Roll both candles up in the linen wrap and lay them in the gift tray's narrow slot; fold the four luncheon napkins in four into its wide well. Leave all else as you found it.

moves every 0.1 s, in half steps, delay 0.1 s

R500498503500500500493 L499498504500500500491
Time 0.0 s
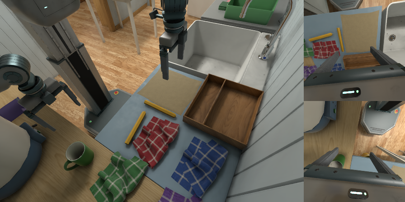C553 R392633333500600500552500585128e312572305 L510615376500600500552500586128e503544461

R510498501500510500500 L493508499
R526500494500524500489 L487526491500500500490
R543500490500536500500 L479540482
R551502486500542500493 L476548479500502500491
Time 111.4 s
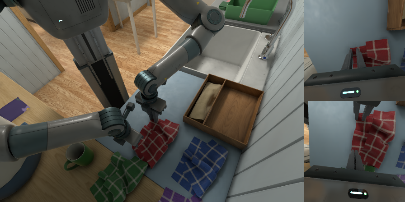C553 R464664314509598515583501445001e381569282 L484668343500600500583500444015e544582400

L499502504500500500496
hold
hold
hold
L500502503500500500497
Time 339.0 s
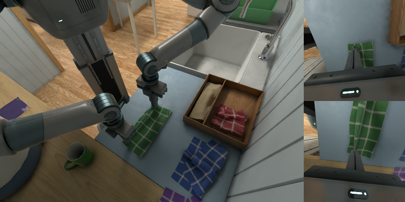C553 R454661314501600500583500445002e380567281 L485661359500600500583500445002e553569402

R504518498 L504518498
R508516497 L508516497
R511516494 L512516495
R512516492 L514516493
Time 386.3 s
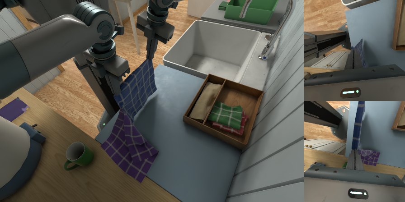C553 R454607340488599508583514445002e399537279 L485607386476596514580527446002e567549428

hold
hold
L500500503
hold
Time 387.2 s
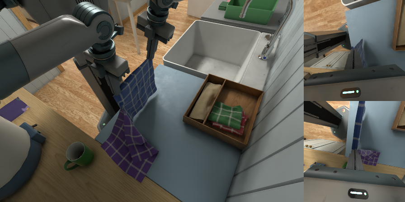C553 R454607340489599508583514445002e399537279 L485607387477596514580527446002e567549429

hold
hold
R501514498e500506500 L501514498
R507530495e502516501 L507530495
R515536489497500497500e502520501 L516534487497500495500
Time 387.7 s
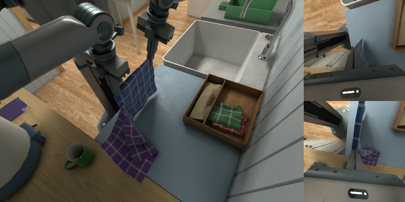C553 R455609340488599508583514445002e399537279 L486610386476596514580527446002e567550430

R526530483497500495500e502516501 L527528481494500489500
R538520475494500492500 L538520475490500484500
R545514470495500490500 L545516470490500481500
R550514467495500490500 L550514467490500481500
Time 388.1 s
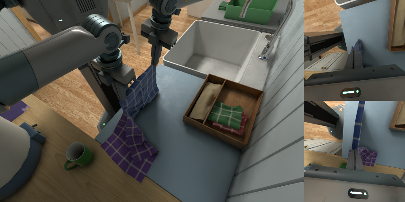C553 R460614336492600505583510445002e400539280 L492614382484598510582519445002e567551430

R553516463495500490500 L553514463490500484500
R554520462494500492500 L554518465490500484500
R554524462494500492500 L554524465490500484500
R553528463494500492500 L553528466490500484500
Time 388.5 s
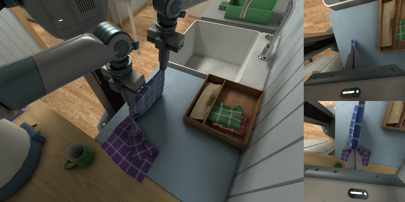C553 R470617330496600503583505445002e403541281 L501617376493600504583508445002e567551431

R551530465495500490500 L551532465490500484500
R550534467 L548534465
R546538468 L546538468
R542542470 L543540471498500496500
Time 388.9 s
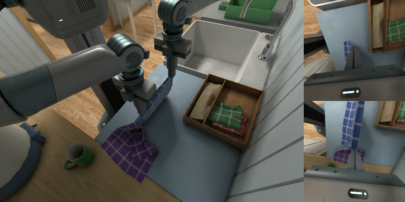C553 R479623324500600501583501445002e405545282 L510623370499600500583501444002e567553432

R538542475 L541542474
R526530483 L526530483
Le501498498
hold
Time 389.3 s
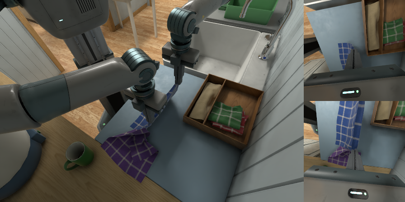C553 R484629320500600501583501445002e408548284 L515629367500600500583500444002e567554433

hold
hold
R497498500 L499498502
hold
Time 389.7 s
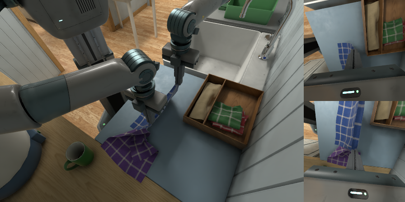C553 R484629320500600501583500445002e408548284 L515629367500600500583499444002e567554433

hold
R496498499 L497498497
R496498499
L496496499
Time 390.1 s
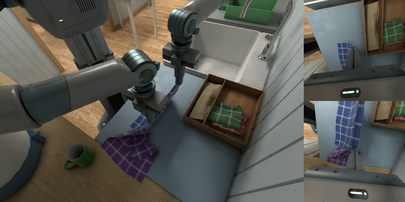C553 R484629320500600501583500445002e408548284 L515629366500600500583500445002e567554433

hold
hold
hold
R497524500 L508524494
R498550499 L519550487
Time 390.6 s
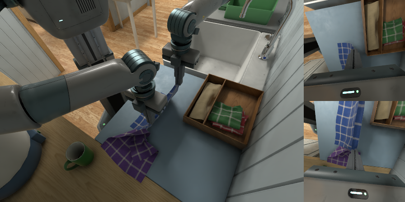C553 R484629320500600501583500445002e408548284 L515629366500600500583499444002e567554433

R498566499 L522566484
R501564498 L519564487
R500554500 L509554492
R495544503498500499500 L500544500
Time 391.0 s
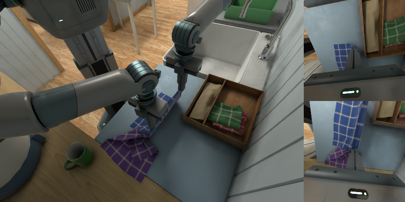C553 R485640320500600501583501445002e408555286 L519640364500600500583500445002e565559433

R482532511 L485532508
R470524519 L472522518
R454518529 L454516529
R446516535 L446514535
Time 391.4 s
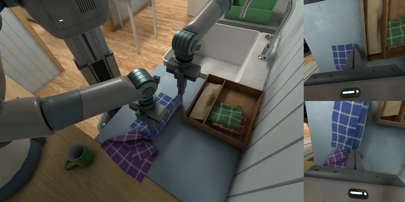C553 R482646322500600500583500445002e406558286 L517646365500600500583500445002e564562433

R447516534 L447516534
R453520530 L454520532
R461524527e486514498 L459524526
R462528525 L462528525
